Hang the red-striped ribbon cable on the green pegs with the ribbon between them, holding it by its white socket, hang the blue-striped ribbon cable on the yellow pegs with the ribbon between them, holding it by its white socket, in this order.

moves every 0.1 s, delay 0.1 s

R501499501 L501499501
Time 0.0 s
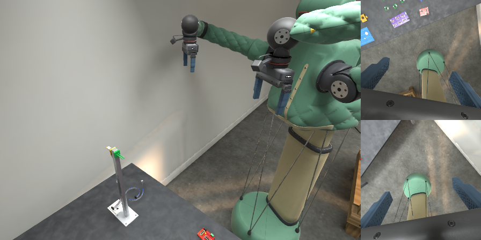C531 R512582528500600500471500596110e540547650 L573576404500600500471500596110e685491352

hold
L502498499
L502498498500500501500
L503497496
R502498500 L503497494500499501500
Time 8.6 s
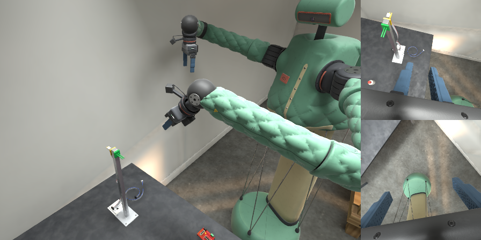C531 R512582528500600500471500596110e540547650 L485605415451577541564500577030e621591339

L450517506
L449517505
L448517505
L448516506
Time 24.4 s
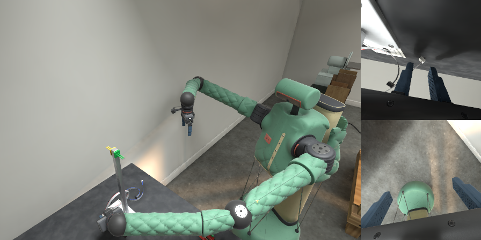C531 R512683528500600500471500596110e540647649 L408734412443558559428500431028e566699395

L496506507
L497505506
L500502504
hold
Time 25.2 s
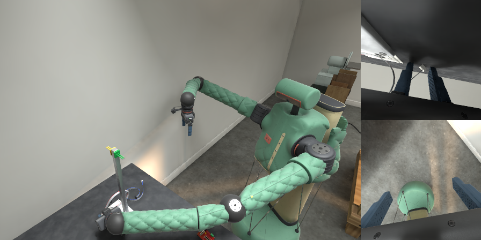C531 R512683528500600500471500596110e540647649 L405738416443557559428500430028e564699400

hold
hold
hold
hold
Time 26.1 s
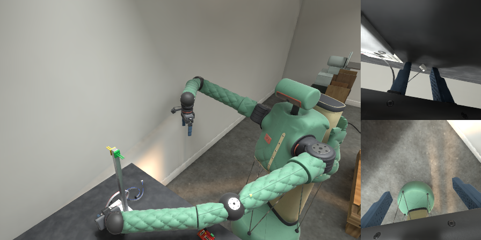C531 R512683528500600500471500596110e540647649 L405738416443558559428500430035e562698402

hold
L505497501
L505497501500500500465
hold
hold
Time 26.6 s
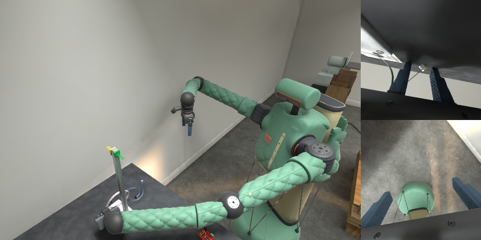C531 R512683528500600500471500596110e540647649 L404738416443558559428500430035e562698403

hold
hold
hold
hold
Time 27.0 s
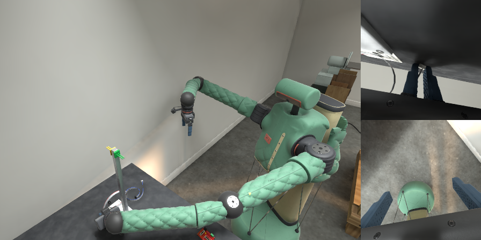C531 R512683528500600500471500596110e540647649 L404738416443558559428500430011e562698403

hold
hold
L505492500
L505486498
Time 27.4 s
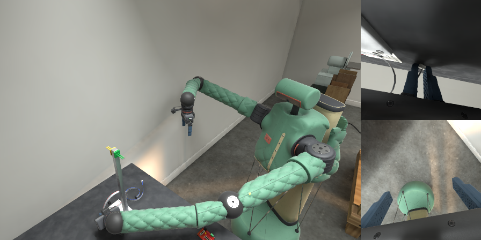C531 R512683528500600500471500596110e540647649 L404738416443558559428500430011e562698403

L505480494
L506478491
L506479490
L506484492
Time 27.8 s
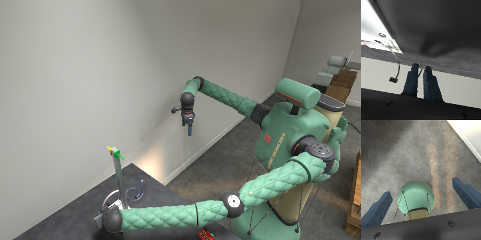C531 R512683528500600500471500596110e540647649 L404732414443558559428500430011e562695402

L505490496
hold
hold
hold
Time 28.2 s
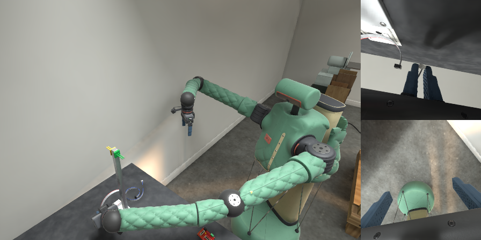C531 R512683528500600500471500596110e540647649 L404728412443558559428500430011e562693402

R501497499 L506496500
R502494499e497499496 L506493500e492491517
R502490499e497494496 L505489500e492486519
R502486499e496490496 L505484500e491482520
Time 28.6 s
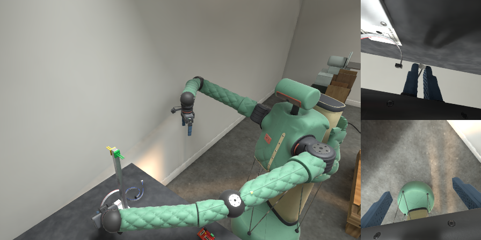C531 R512682528500600500471500596110e540645649 L405727412443558559428500430011e562691401

R501482500e496487496 L506481501e491480521
R501479500e496483496 L505478501e491477521
R501475499e496482495 L505475501e490477520
R502476499e496484495 L505475500e491478520
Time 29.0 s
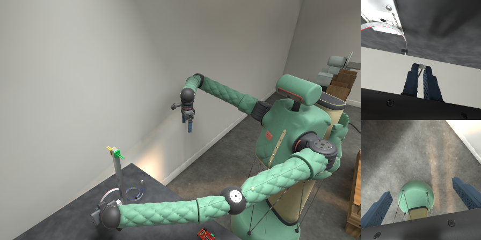C531 R512674528500600500471500596110e540637649 L405720412443558559428500430011e562683400

R502479499e496486496 L505478500e491479522
R501482500e496486496 L505480501e490479522
R501481500e496485496 L505480501e490479522
R502480499e496484496 L505479500e490478521
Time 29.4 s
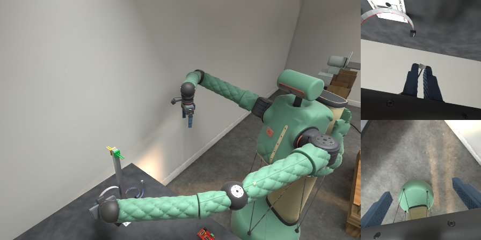C531 R512667528500600500471500596110e540632649 L405712412443558559428500430011e562677400

R502481499e496485495 L505481500e490479523
R502482499e496487496 L505480500e490480523
R501482499e496487496 L505481501e490480523
R501481499e496486496 L505480501e490479522
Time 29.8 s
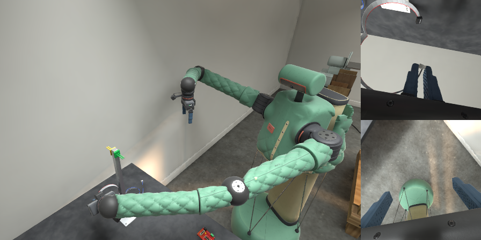C531 R512659528500600500471500596110e540624649 L405705412443558559428500430011e562670400

R502483499e496487496 L505482500e491480523
R502482499e496487496 L506480500e490481522
R502482499e496486496 L506481500e490480523
R501480499e496484496 L505479500e490477524
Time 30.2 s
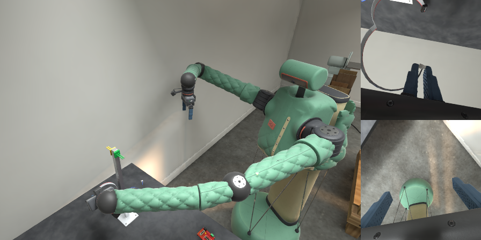C531 R512653528500600500471500596110e540618649 L405698412443558559428500430011e563664399

R502481500e496485496 L505481501e489478524
R501480500e496485496 L505479501e489478523
R501481499e495486495 L505479500e490478524
R502481499e495485495 L505479500e489478524
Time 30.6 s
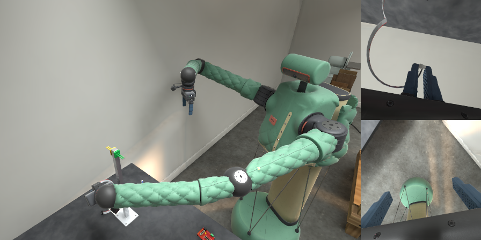C531 R512645528500600500471500596110e540610650 L405691412443558559428500430011e563656399

R502481499e496485495 L506480500e489479524
R502481499e496485495 L506480500e489478524
R502481499e495485495 L506480500e489477524
R502478499e496483495 L505478501e489475525
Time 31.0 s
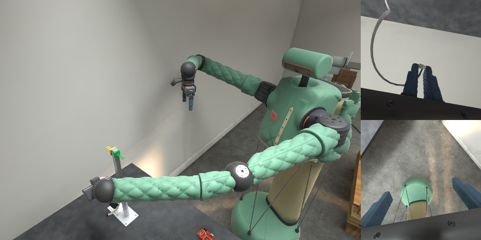C531 R512637528500600500471500596110e540601649 L405682412443558559428500430011e563647399

R501479499e496484495 L505478500e489476525
R502481499e495486496 L505479500e489478525
R502481499e495485495 L506480500e489478524
R501479499e496483495 L506478501e488476525
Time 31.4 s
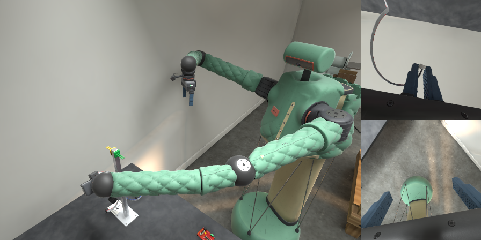C531 R512629528500600500471500596110e540593649 L405674412443558559428500430011e563639399

R501478499e496483495 L506477500e488475525
R502478499e495483496 L505477500e488475526
R502480499e495484496 L505478500e488475526
R502480500e496484495 L506478501e488476525
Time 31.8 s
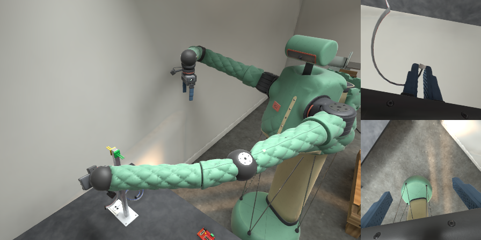C531 R512622528500600500471500596110e540587649 L405667412443558559428500430011e563633399

R502480500e496485495 L506479500e488476525
R502480499e495485495 L506480500e488477526
R502480498e495484495 L505479500e488475527
R502481499e495484495 L505479501e487476527
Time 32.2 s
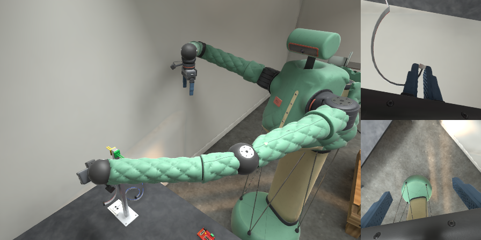C531 R512614528500600500471500596110e540579650 L405660412443558559428500430011e563625398

R502484499e495487495 L506482500e487479527
R502488499e495489495 L506487500e488482529
R501492499 L506491500e488487528
Le488492527
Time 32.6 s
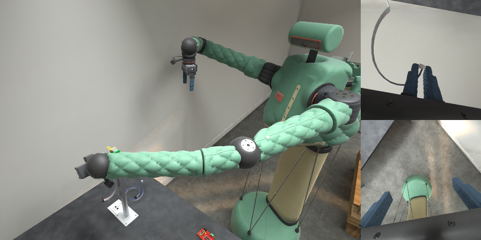C531 R512608528500600500471500596110e540571650 L405653412443558559428500430011e563618399

hold
R502498499 L505496500
hold
hold
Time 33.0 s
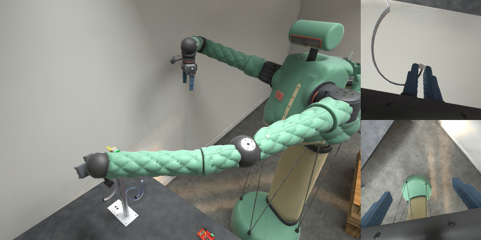C531 R512608528500600500471500596110e540571650 L404653412443558559428500430011e563618399

L507495494500498501500
L508495486500495501500
L510494474500493500500
R502498498 L512493467500492500500
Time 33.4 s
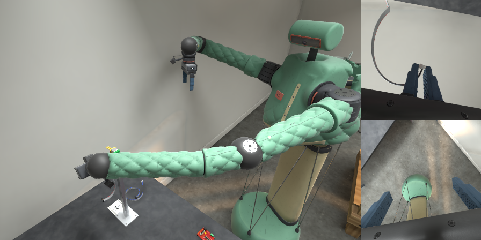C531 R512608528500600500471500596110e540571650 L405653408440558556431500427011e567619393

L515494464500492500500
L518496465501493501500
L524497465501495501500e515503479
L530498467e516504477
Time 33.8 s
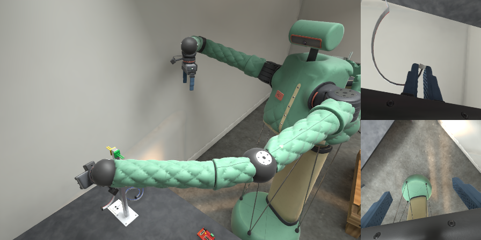C531 R512608528500600500471500596110e540571650 L411652394435557550440500420011e577622378

L535498468500502500500
L538501473500504500500
L542504480500507500500
R501498500 L545506490500511500500
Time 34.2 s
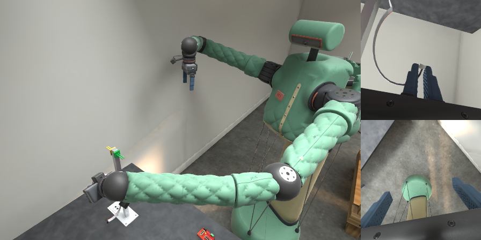C531 R512608528500600500471500596110e540571650 L425653382436557551438500422011e590625363

L547508503500515500500e517513487
L547511516500518500500e514514491
L544511525501520500500e507515498
L541513531501521499500
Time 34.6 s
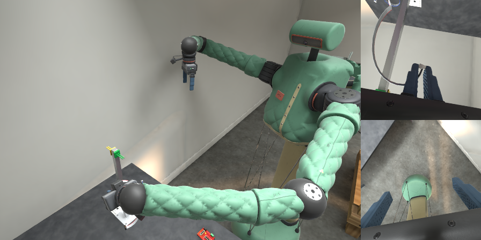C531 R512608528500600500471500596110e540572650 L444657384447557563423499436011e601631355

L539512533500520499500
L538513534500520500500
L539513533500520500500
L539514533500521500500e497510506
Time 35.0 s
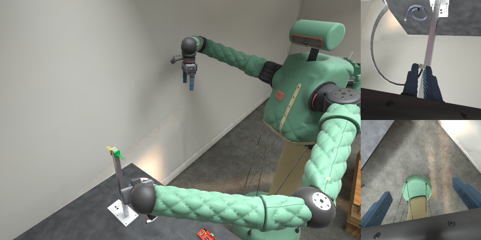C531 R512608528500600500471500596110e540571650 L458662395464558574410499457011e605635353

R502498500 L537518529499520499500
L534523524498518499500
L526530516496515499500
R501499500 L518534508495512499500
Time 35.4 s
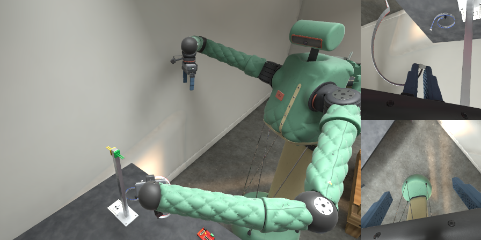C531 R512607528500600500471500596110e540571650 L474672408488559580401499486011e608640353

L510538501494508499500
L506539496494505500500
L503538493493504500500e486506514
L502538492492503500500e485505514
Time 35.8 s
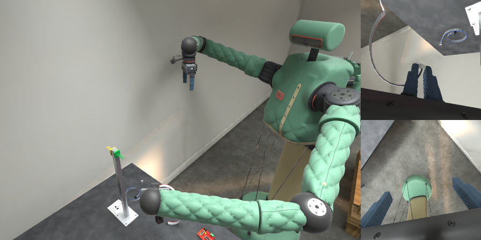C531 R512608528500600500471500596110e540571650 L477688408497566575400499497011e606644356

L501536491489502500500e485503513
L501538491486502500500e485503513
L500533493484501500500e485499512
L500530494482501500500
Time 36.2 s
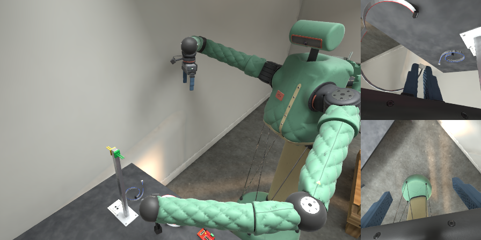C531 R512608528500600500471500596110e540572650 L477705404500577563400500500011e603644358

L500525494481500501500
L500523494480500501500
L501520494480500501500
L500519494480500500500
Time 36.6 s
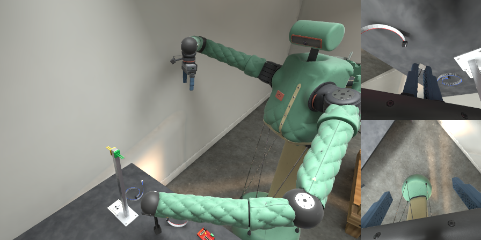C531 R512608528500600500471500596110e540572650 L477715402500590544400500501011e602641358

L501518494480500500500
L500518494480500500500
L500517494481500501500e482495515
L501517495481500501500
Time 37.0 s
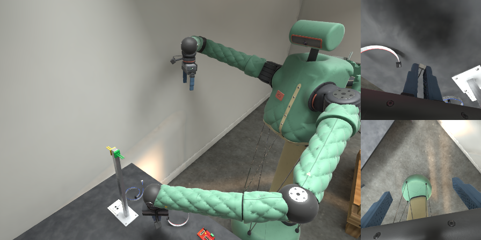C531 R512608528500600500471500596110e540572650 L477723399500599516400500501010e598638361

L501515494480500501500
L501516495481500500500
L501516495481500500500
L501515495481499500500
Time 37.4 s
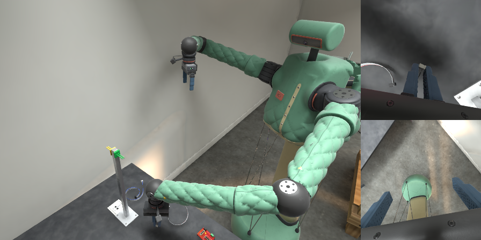C531 R512608528500600500471500596110e540571650 L476732397499599486400500501010e591636366

L501511496484500500500e481502522
L501509497489500500500
L501507498493500501500
L502507499
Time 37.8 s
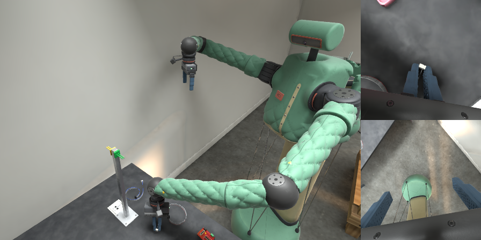C531 R512608528500600500471500596110e540571650 L476737395500594467400500501010e587636370

L502503499498500500500
hold
L501499500500500500500
hold
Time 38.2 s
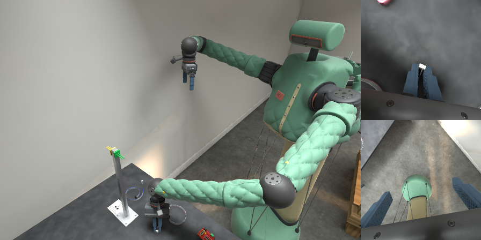C531 R512608528500600500471500596110e540571650 L476739395499593463400500501010e586637372

hold
L501498500500500500521
hold
hold
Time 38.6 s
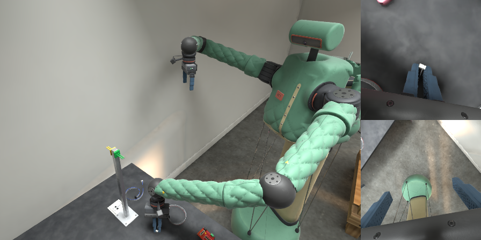C531 R512608528500600500471500596110e540571650 L476739395500593464400500501024e586637372

hold
L502498500
L502494500503500500500
L501489500507500500500
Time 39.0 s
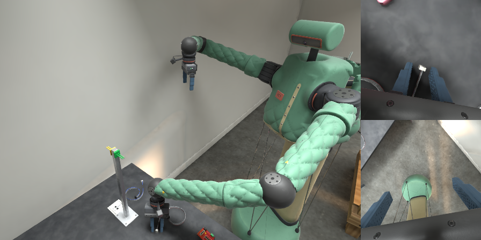C531 R512608528500600500471500596110e540571650 L476739395500593464400500501031e586637371

L501488498512500500500
L501490497516500500500
L502492496518500500500
L501492495517500500500e506507497
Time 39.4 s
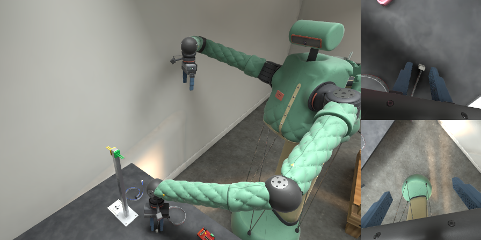C531 R512608528500600500471500596110e540571650 L476735395500598478400500501031e590637367

L501494497514500500500e502506501
L501495497510500500500
L501497498506500500500
hold
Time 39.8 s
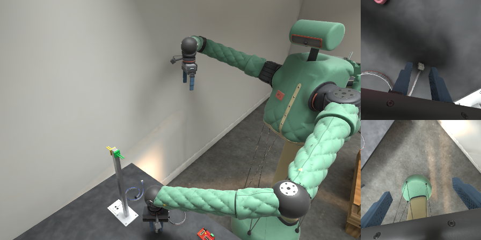C531 R512608528500600500471500596110e540571650 L476733393500600499400500501031e595638363

L501498501
hold
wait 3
L501499501
hold
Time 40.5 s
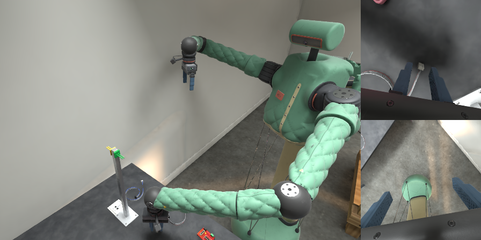C531 R512608528500600500471500596110e540571650 L476733393500600500400500501031e595638363

hold
hold
L501500499500504500500
L501503497500508500500
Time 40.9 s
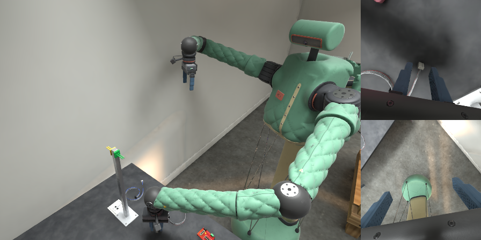C531 R512608528500600500471500596110e540571650 L476733394500600500400500503031e594639364

L500507496500510500500
L500509496500510500500
L501509498500507500500
L502509499
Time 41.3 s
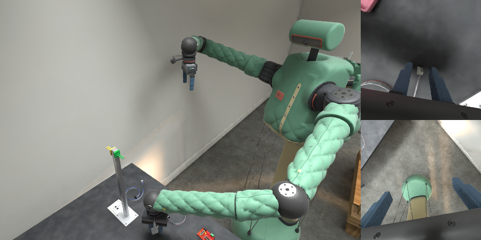C531 R512608528500600500471500596110e540571650 L476737392500600500401500516031e594640365

hold
L501501499
hold
L501498499500500500468
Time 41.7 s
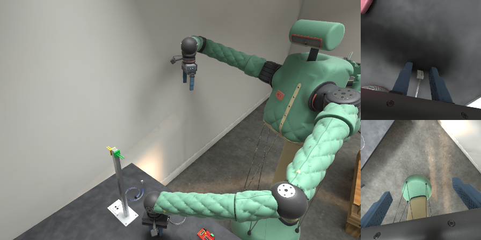C531 R512608528500600500471500596110e540571650 L476739392500600500401500516031e594641365

L501498500
hold
hold
hold
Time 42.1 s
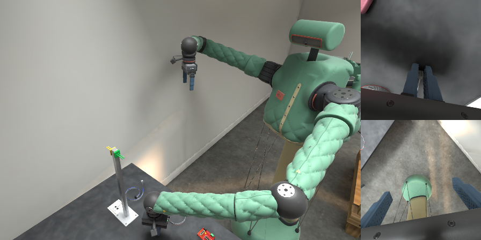C531 R512608528500600500471500596110e540571650 L476739392500600500401500516010e594641366

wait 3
L501492499499501501500
L501485499499502502500
L500476499498504505500e500490496
L499471499497507508500e502487492
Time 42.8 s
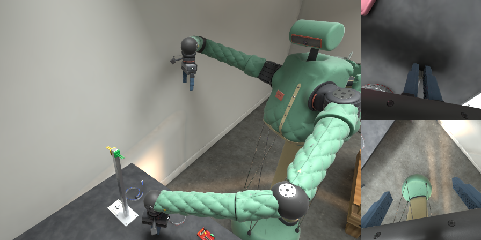C531 R512608528500600500471500596110e540571650 L476735392498600499402499518010e595638363

L498466499496510511500
L498467498496512513500
L497466498496513513500
L496465498495513514500
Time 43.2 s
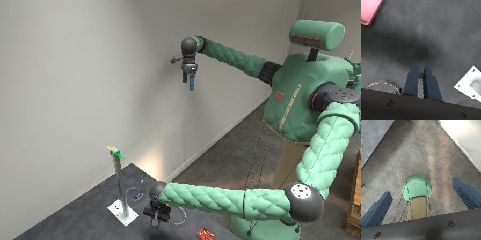C531 R512608528500600500471500596110e540572650 L475724392484599495406486530010e600633357

L497466499495513514500e510490489
L497467499495513514500e511489489
L497466499495512514500e510490490
L497466499495512513500e511493491
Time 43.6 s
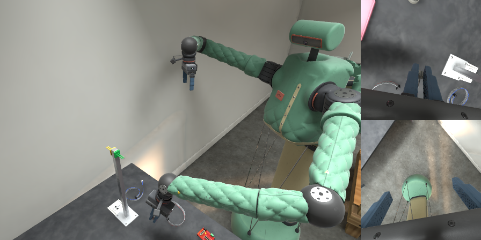C531 R512608528500600500471500596110e540571650 L473710391464593493418472549010e608627349

L497465500495513513500e512494491
L497465500496513514500e512494491
L498466500496513514500e513495491
L497466501495512514500e510494493
